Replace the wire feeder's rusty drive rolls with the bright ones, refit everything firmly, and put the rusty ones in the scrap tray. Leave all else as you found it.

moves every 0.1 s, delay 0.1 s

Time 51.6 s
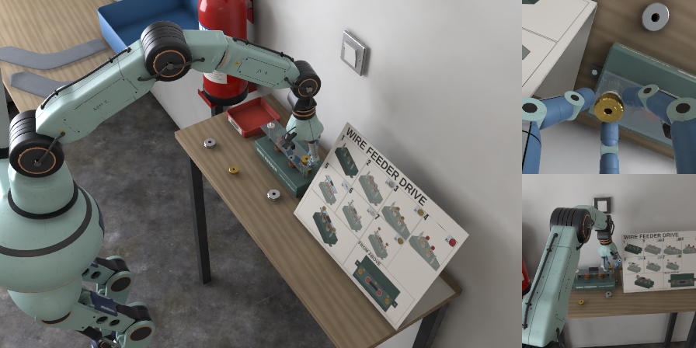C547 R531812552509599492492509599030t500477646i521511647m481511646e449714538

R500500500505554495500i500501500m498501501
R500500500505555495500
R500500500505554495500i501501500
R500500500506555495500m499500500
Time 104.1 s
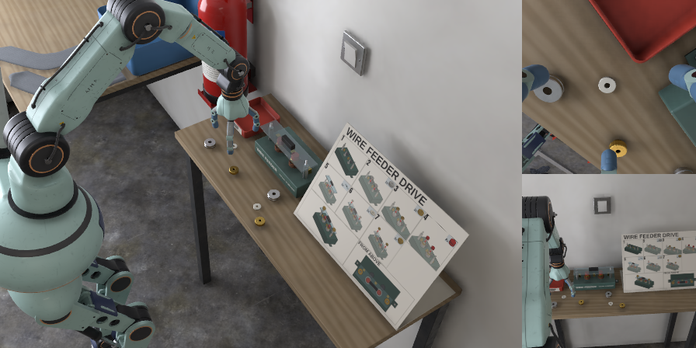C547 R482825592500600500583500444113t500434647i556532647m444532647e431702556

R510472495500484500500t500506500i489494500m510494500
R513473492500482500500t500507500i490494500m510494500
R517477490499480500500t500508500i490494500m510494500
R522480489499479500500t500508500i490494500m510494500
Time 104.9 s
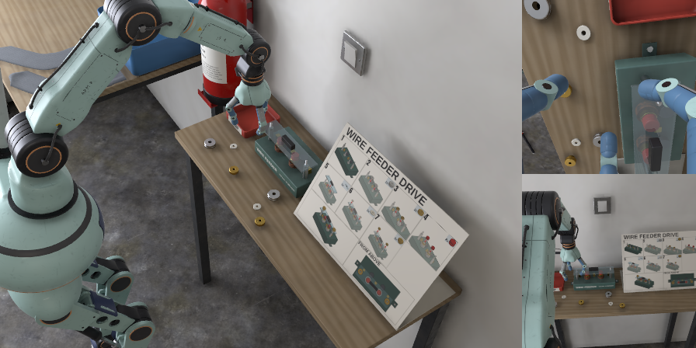C547 R498807583500600500600500501064t500453647i531518647m468518647e433699549

R527491486500478500500t500512500i495497500m509495500
R527491485500479500500t500512500i495497500m505497500
R528492485500480500500t500512500m503498500
R527494486500482500500t500503499i495497498m505497498
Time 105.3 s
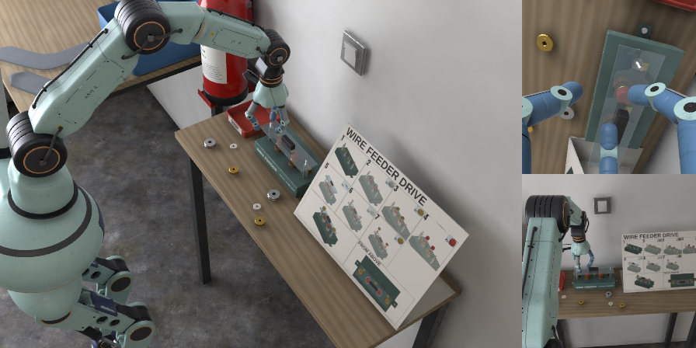C547 R510804577500600500595500533042t500468647i524514647m476514647e438703546

R525497487500485500500t500510496i484491493m515491493
R522501488499488500500t500504499i495497499m505497499
R516506492499491499500t500514496i487493494m513493494
R510511495500494499500t500499503i508505504m492505504
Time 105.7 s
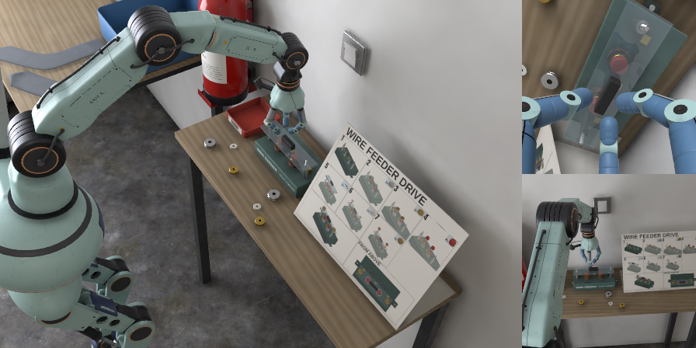C547 R520804572500600500586500550021t500477644i514508643m486508643e443709544

R505512497500497500500t500497502
R502510499500499500500
R500506500
Ri502501500
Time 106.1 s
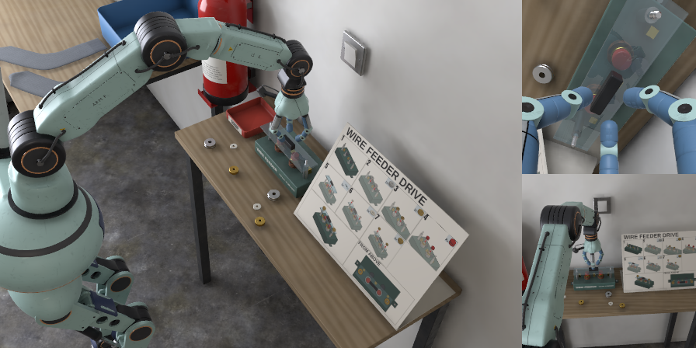C547 R521808571500600500585500553035t500474646i521513647m479513647e445712544

hold
R500500500
hold
R500504500
R500509500500499500500
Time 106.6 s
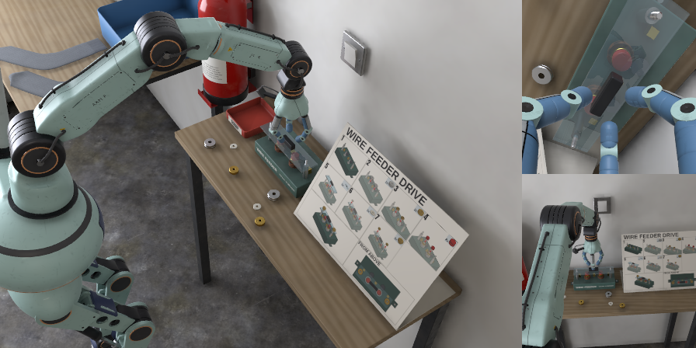C547 R521808571500600500585500553036t500474646i522513647m478513647e445712544

R500512501
R500511501
R500508500
hold
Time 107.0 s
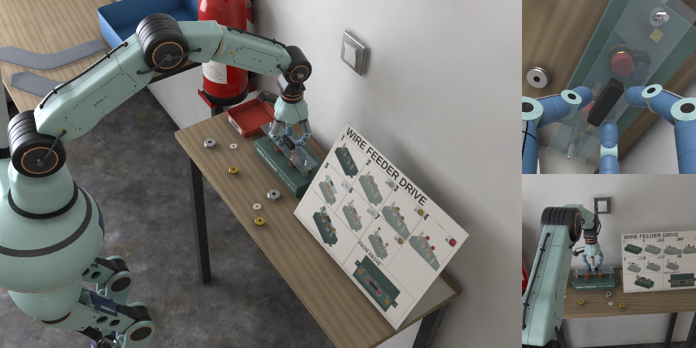C547 R521813572500600500585500553036t500474646i522513647m478513647e446714545

hold
hold
Rt500510500i496497500m505497500
hold
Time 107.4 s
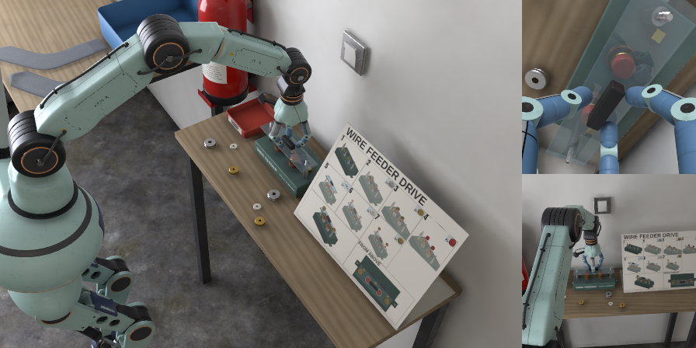C547 R521813572500600500585500553034t500476647i522513647m479512647e446714545

Rt500505500i496498500m505497500
Rt500503500i496498500m505497500
Rt500501500i496498500m501499500
Rt500505498i494497497m506496497
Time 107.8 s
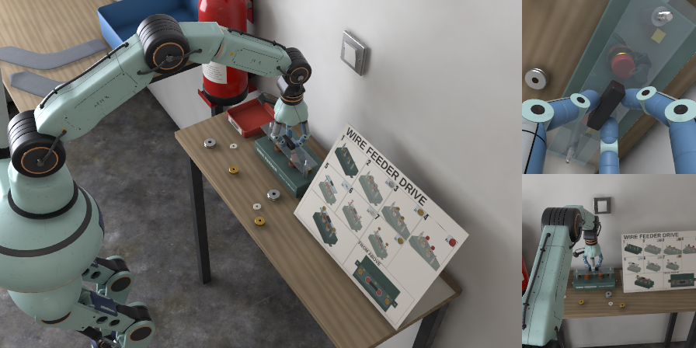C547 R521813572500600500585500553022t500482647i517510647m484510647e446714545

Rt500514493i483490490m518489489
Rt500522487i476485483m527484481
R500497500i481486487m521485485
R500493500t500523487i489487491m512486490
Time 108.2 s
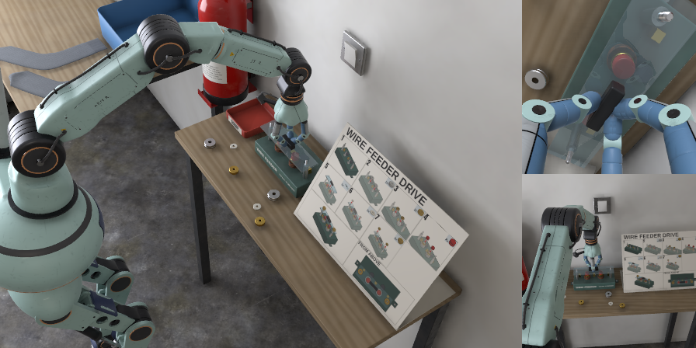C547 R521813572500600500585500553008t500484646i507508642m495508642e446714545

R500489500t500520490i491487493m509485492
R500487500i492486493m508485492
R500486500t500519490i494486494m507485493
R500488500t500518491i490490492m511489491
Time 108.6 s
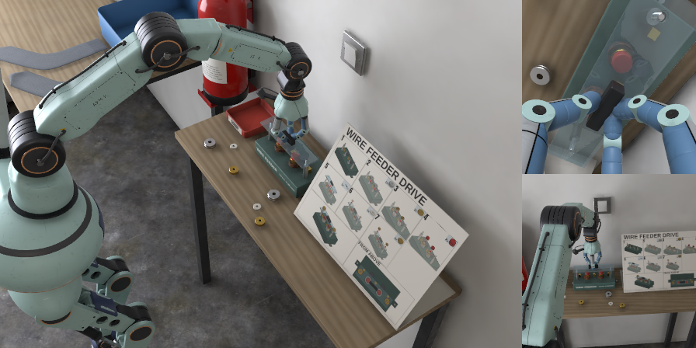C547 R521807572500600500585500553008t500483646i507507643m494507643e445712544

R500491500t500516492i492492494m509491493
Rt500514493i494493495m507492494
Rt500513494i496493496m505492495
R500500500t500512495i496494497m504493496
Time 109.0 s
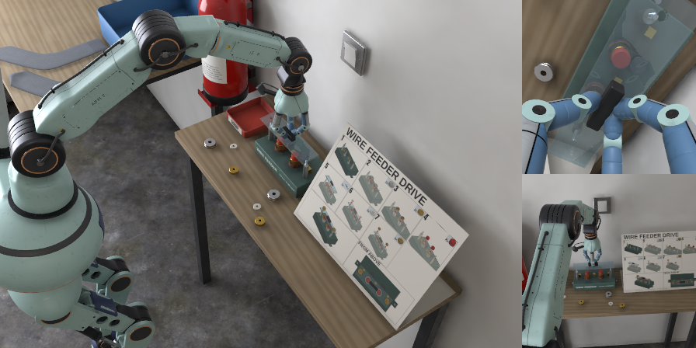C547 R521806572500600500585500553009t500483646i507508643m494508643e444711544

Ri497494497
R499497497t500512495
R497493492t500511495i497495498m503494497
R493494482t500510496i499495499m502494498
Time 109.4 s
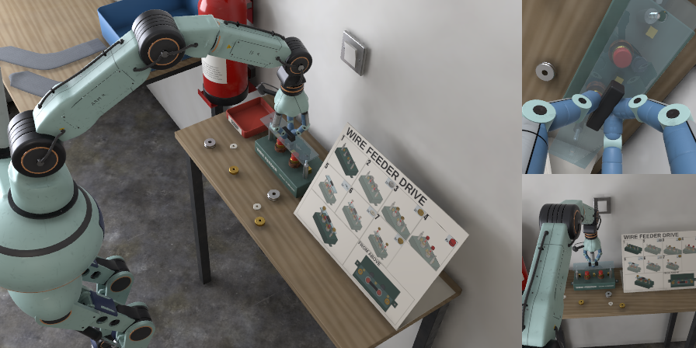C547 R520804570500600500585500553009t500483647i507508643m494508643e444709543

R488499469t500509496i500496499m501495499
R485506460t500508496i500496499m500495499
R484509454t500507497i502497500m499496500
R486511452t500506497i503498500m498497500
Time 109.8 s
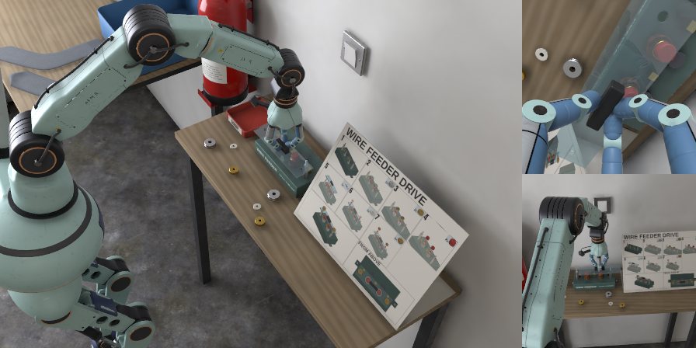C547 R515806554500600500585500553010t500483647i508508643m494508643e440702536

R490513451
R497515451i502498501
R505515452t500508497i500496500m500495499
R512517453t500511495i496494497m504493496
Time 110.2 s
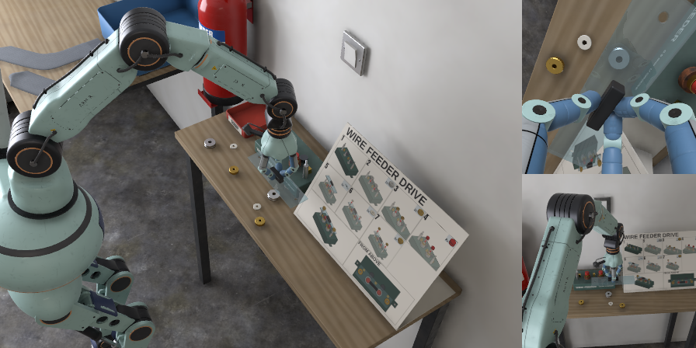C547 R513812533500600500585500553011t500483647i509509644m493509643e441700527

R517517454
R519517456i497494498m503494498
R520517456t500510496i498495499m502494499
R520519456
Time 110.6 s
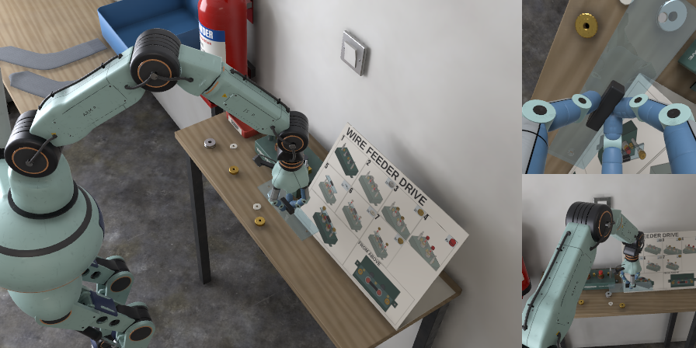C547 R521820513500600500585500553010t500483647i508508643m494508643e448709518

R520521457t500509497i499496499m501495499
R518524463t500507497i501497500m499496500
R512526474t500506497i502498500m497497500
R507524485t500505498i503498501m496498501
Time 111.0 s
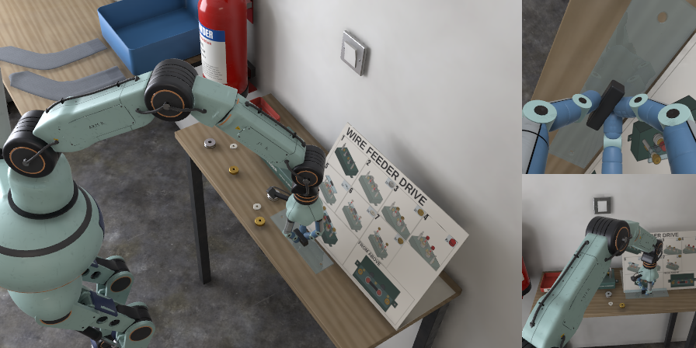C547 R528830497500600500585500553011t500483647i509509644m493508644e455721510

R503518495t500504498i504498501m496498501
R501512499i504499501m495498501
R500509500t500503499i504499501m496498501
R500505500m497499501
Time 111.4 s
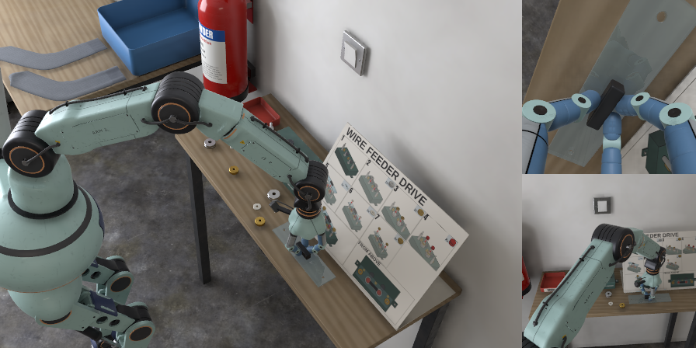C547 R529837496500600500585500553015t500482647i511509645m490509645e457726509

Ri501499500m499499500
Rt500504498i499498499m501498499
R500501501i498498499m502498499
hold
Rt500502500i499499500m501499500
Rt500500501i501500500m499500500
Rt500498500i503501500m498501500
Rt500496500i505502500m496502500
Rt500491500i510504501m490504501
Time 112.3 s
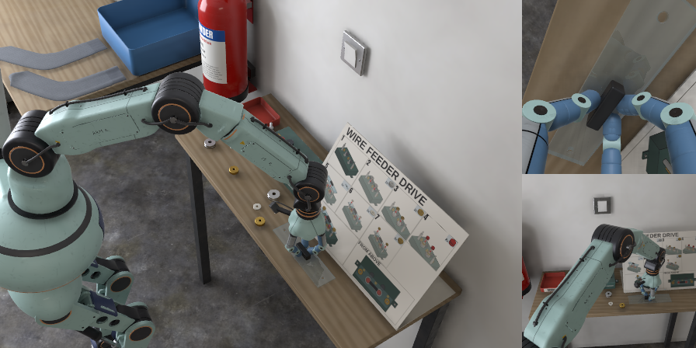C547 R529837496500600500585500553017t500481647i512510645m489510645e457726509

R500501500t500490499m490503501
Rt500491499i506502501m492502501
Ri503500501
R500496500t500498500
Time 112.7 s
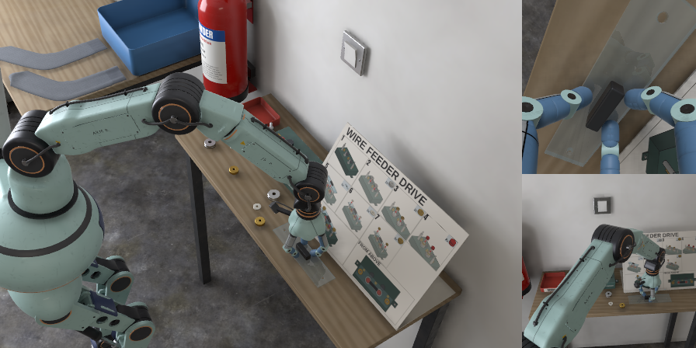C547 R529837496500600500585500553036t500471646i521513646m479513646e457726509

R500487500t500506498i494495497m507495497
R499479503500501500500t500517494i481489490m519488490
R498474508t500525489i472484482m528483482
R497473520500502500500t500498502i503502502m496502502
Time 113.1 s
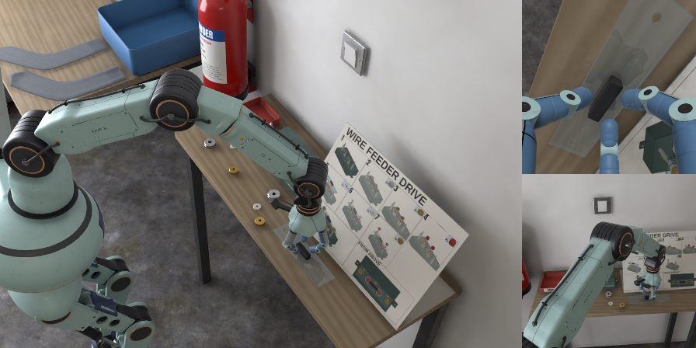C547 R529831497500600500585500553012t500482642i511506641m490506641e455720510

R494478536500504501500t500488507i516509509m483510509
R493482547500505500500t500486507
R492486551500505500500t500494502
R491488552500505500500t500499500
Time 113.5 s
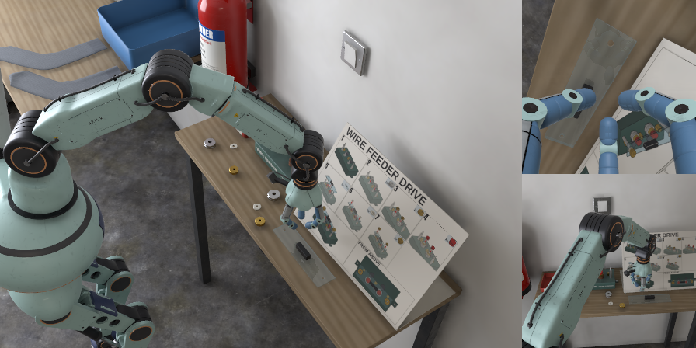C547 R526821513501600500588499548032t500475647i520511646m480511646e451713519

R491489552500506500500t500500499m499501500
R491490553501507501500i501501500
R492490551501507501500t500499500
R492490551500506500500
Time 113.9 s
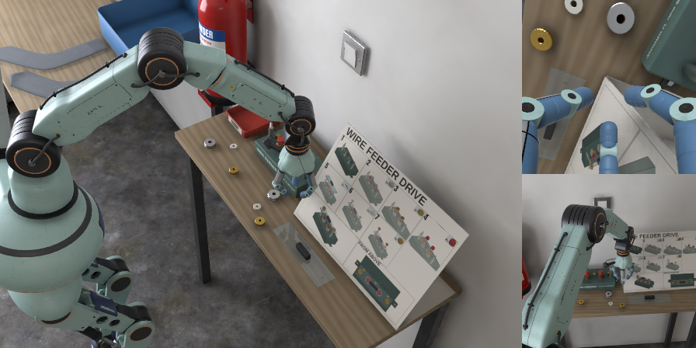C547 R522816539500600500593500538035t500475646i523513647m478513647e447709530

R491489552500506500500
R491489552501506500500
R492490552501506500500
R492492551501505500500
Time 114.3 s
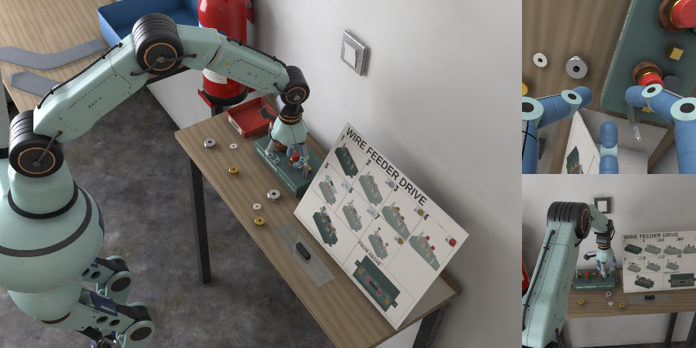C547 R519812558500600500595500530036t500474646i523513647m478513647e444708540

R492497548500504500500
R494505539500503500500
R496516524501502500500
R498521511
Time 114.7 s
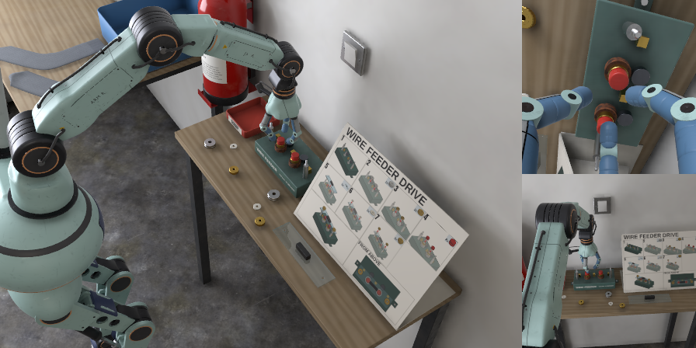C547 R516812577500600499597500525036t500474646i523513647m478513647e444711548

R499519503
R500511501
R500505500500500500500
hold
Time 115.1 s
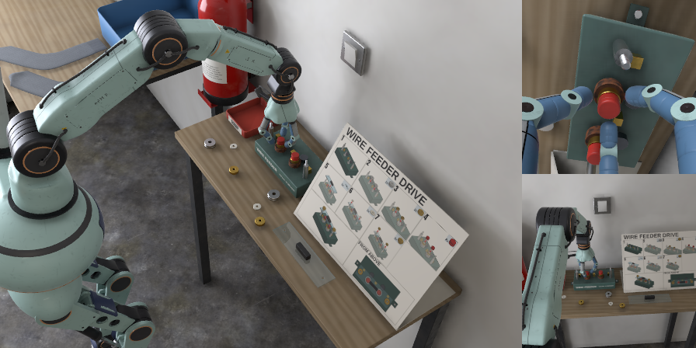C547 R515819579500600500597500524036t500474646i523513647m478513647e445714549

hold
Rt500505500i495497500m505497500
hold
Rt500505500i495497500
Rt500505500i495497500m505497500
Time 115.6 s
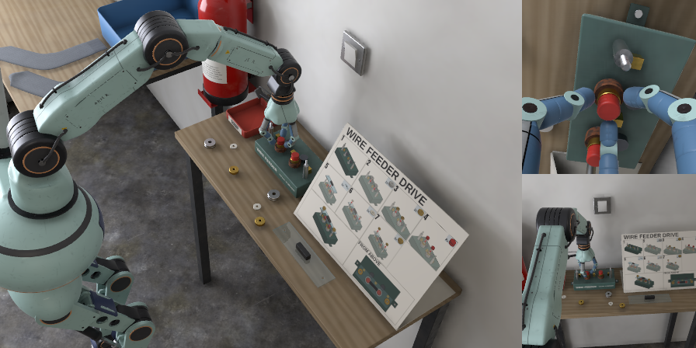C547 R515819579500600500597500524027t500478647i519511647m481510647e445714549

Rt500505500i495497500m505497500
Rt500505500i495497500m505497500
Rt500501500i495497500m501500500
Rt500509496i487493493m513493493
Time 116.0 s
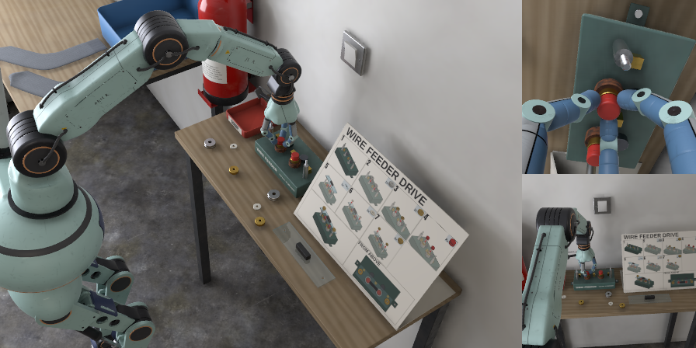C547 R515819579500600500597500524019t500482647i515508648m485509648e445714549

Rt500518490i477487484m524486484
Rt500519490i476487483m524486483
Ri478487484
R500497500
R500495500m523487485
R500493500t500519489i476487483m525486483
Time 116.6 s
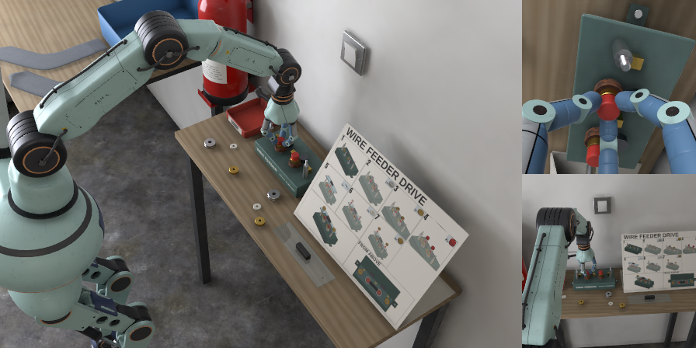C547 R515819579500600500597500524016t500484646i513507647m486508646e445714549

R499491499t500521488i474486481m527485480
R499490499t500517491i478488486m523487485
R499488499500499501500
R493490496500498500500
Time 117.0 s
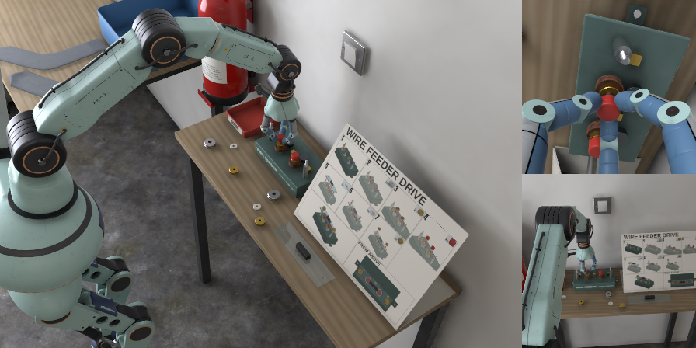C547 R515815578500600500597500524016t500484646i513507646m486508646e444712548

R486497491500496500500
R477511486500492500500
R472523483500488500500
R470532482500486500500
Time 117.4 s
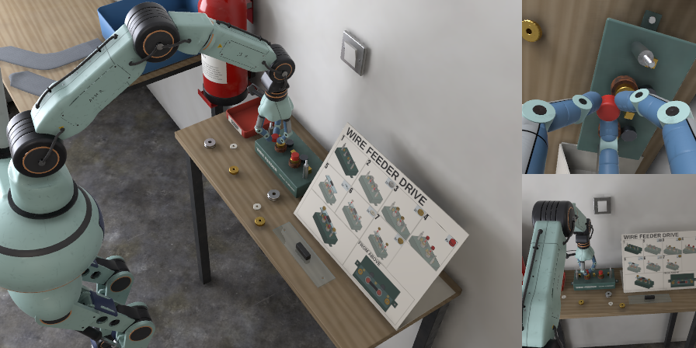C547 R508817574500600500594500533016t500484646i513507646m486508646e440705546

R472535482500485501500t500520489i475487482m526485482
R478535486500488501500t500518490i476488484m524485483
R486531492500492500500t500521488i473487481m527484480
R492525496499495500500t500520489i475487482m526484481
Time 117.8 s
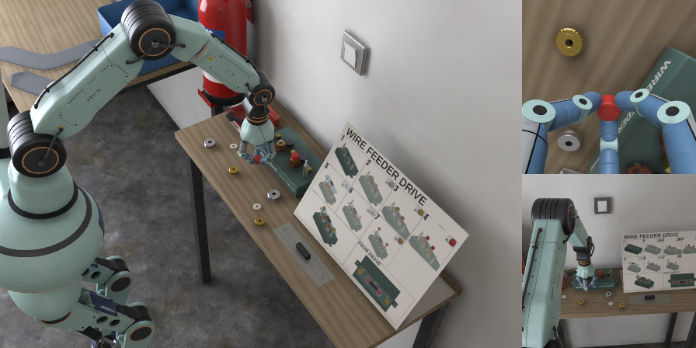C547 R497831567500600500586500550015t500484646i513507646m486508646e441706545

R498517499t500517491i478489485m523486485
R500511500500500500500
R500507500
hold
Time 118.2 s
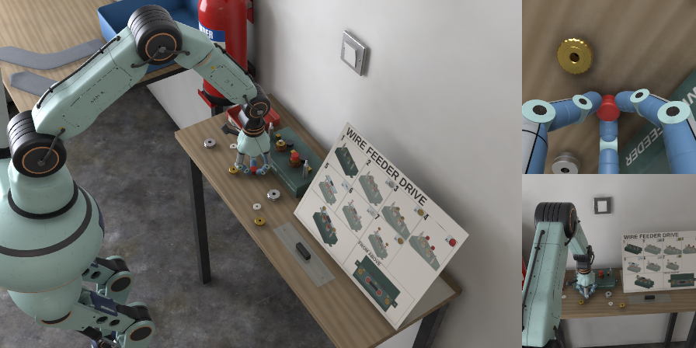C547 R496838567500600500585500553016t500484646i513507646m486508646e443709546

Rt500518490i476488484m524485483
Rt500521488i473486481m527484480
Rt500523486i471485478m530482477
Rt500519490i476487484m524485483
Rt500506498i491495496m509495496
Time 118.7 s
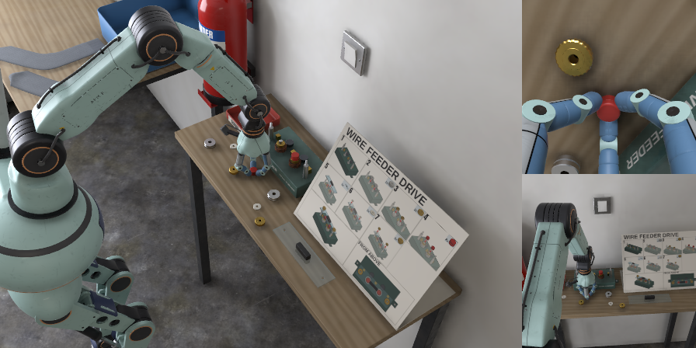C547 R496838567500600500585500553015t500484646i513507646m486508646e443709546

Rt500499500i501500500m499500500
Rt500497500i503502500m497501500
Rt500495500i504503500m496502500
Rt500491500i508505500m492505500
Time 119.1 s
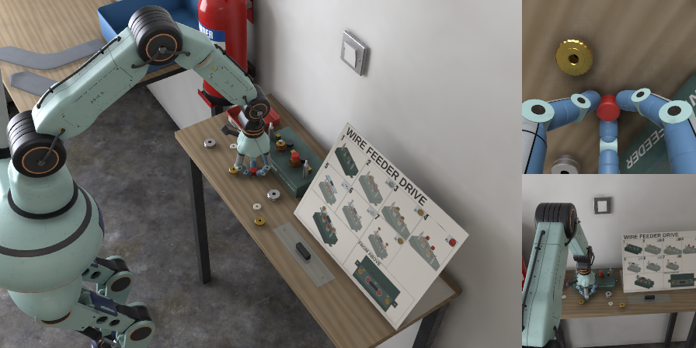C547 R496838567500600500585500553020t500481646i515508646m484509646e443709546

Rt500490500i509506500m491506500
Rt500491500i509506500m492506500
R500500500t500494500i507504500m494504500
R500493500t500499501i503502501m498501501
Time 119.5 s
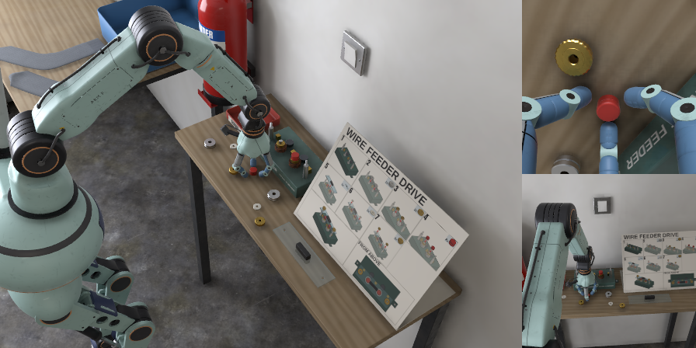C547 R496838567500600500585500553040t500471646i524514646m476514646e443709546

R501483500t500510497i488493496m512493496
R505472497500497500500t500521492i475485488m525485488
R511465494500494500500t500502501i499499501m501499501
R521462489500491500500t500502500i497498500m503498500
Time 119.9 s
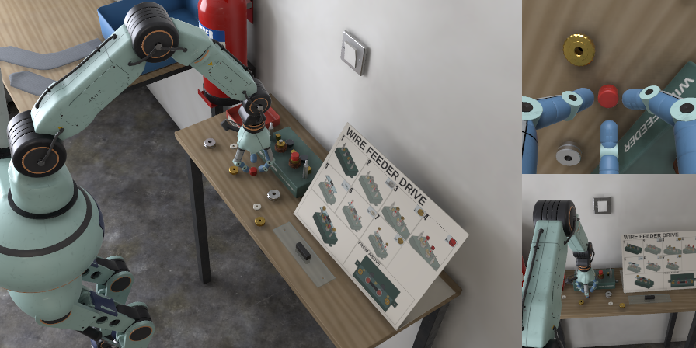C547 R497829566500600500583500556011t500484642i510506640m490506640e439704544

R529463486500489500500t500490504i513508506m487508506
R538466490500488501500m492505503
R542472496499488501500t500495502
R541483502499490500500
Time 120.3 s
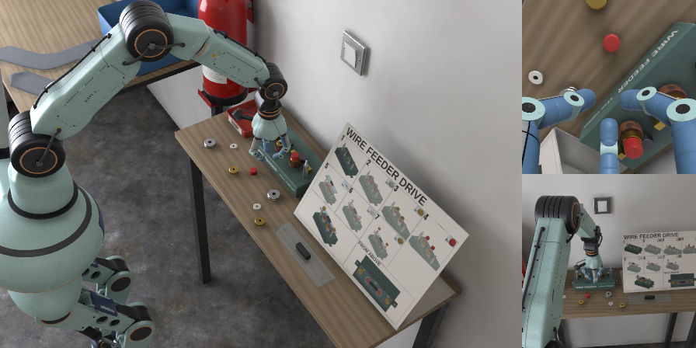C547 R511814561500600500573500569033t500475646i521512646m479512646e442705540

R536494505500492499500
R525509505500494499500
R513520503500497500500
R504521502
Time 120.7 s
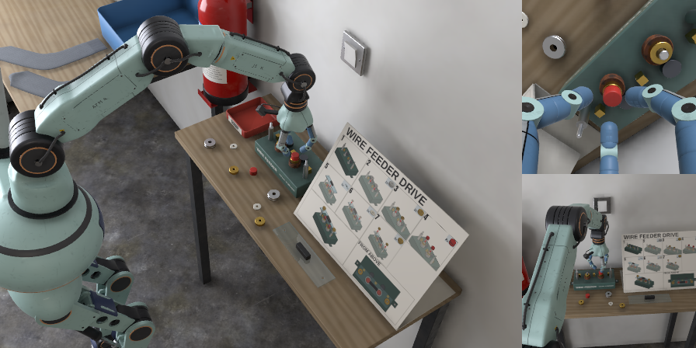C547 R524814563500600500565500576036t500474646i522513646m478513647e449716541

R501516501
hold
R499503500
hold
